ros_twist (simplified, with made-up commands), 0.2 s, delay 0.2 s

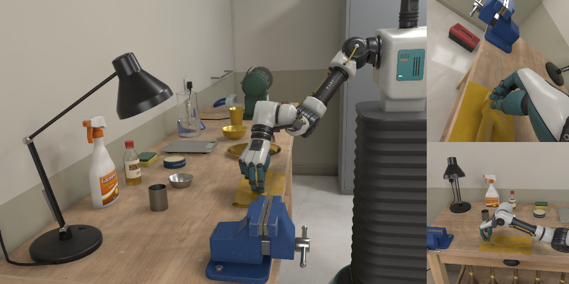R 560 -484 927, 1 0 -100, 97 -23 1, 0, tips 14 41 126, 24 55 126, 6 56 127, -10 43 56, -22 42 50. Camera 1642 -343 1362, -94 -24 -26, -23 97 -6

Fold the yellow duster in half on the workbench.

twist: {linear: {x: 0.001, y: 0.000, z: -0.002}, angular: {x: 0.00, y: 0.00, z: 0.00}}
gripper: {position: 0.000}
thumb: {thumb_x: 0.000, thumb_y: 0.000, thumb_z: 0.000}
index: {index_x: 0.000, index_y: 0.000, index_z: 0.000}
middle: {middle_x: 0.000, middle_y: 0.000, middle_z: 0.000}
ring: {ring_x: 0.000, ring_y: 0.000, ring_z: 0.000}
little: {little_x: 0.000, little_y: 0.000, little_z: 0.000}
